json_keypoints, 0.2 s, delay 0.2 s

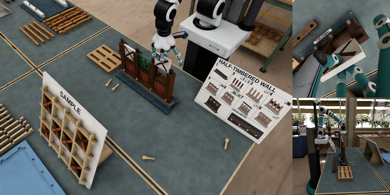R 435 0 342, -4 -1 -100, 100 -3 -4, 9, tips 0 -13 146, 90 -30 145, 8 9 146, -7 10 146, -90 -29 145. Base. Camera 1017 441 1007, -43 -41 -81, -68 73 -1
{"arm": {"points": [440.5, 1.1, 462.0, 420.8, 0.7, 342.7, 449.7, -0.2, 341.5], "thumb": [0.0, -13.5, 146.1], "index": [89.6, -29.5, 144.6], "middle": [7.5, 9.5, 146.0], "ring": [-6.5, 9.9, 145.9], "little": [-89.6, -29.0, 144.8]}, "base": [0.0, 0.0, 0.000]}

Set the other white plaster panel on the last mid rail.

{"arm": {"points": [429.5, 0.3, 427.1, 424.1, 0.0, 306.8, 444.0, -0.6, 307.6], "thumb": [0.0, -2.8, 139.8], "index": [89.2, -29.5, 144.7], "middle": [5.1, 1.6, 141.9], "ring": [-2.8, 2.1, 141.2], "little": [-90.1, -29.3, 144.8]}, "base": [0.0, -0.1, 0.000]}
